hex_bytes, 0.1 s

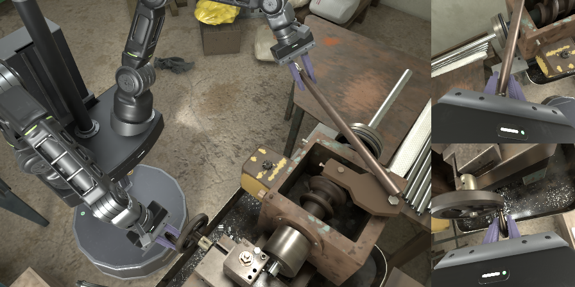R -109 933 337, 50 87 -3, -59 32 -74, 21. L 268 722 739, 45 83 -32, -87 34 -36, 27. Camera 1912, 0 81 58, 100 0 0

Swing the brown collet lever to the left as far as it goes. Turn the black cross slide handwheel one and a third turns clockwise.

800800800800800800FFF800800800800800800FFB
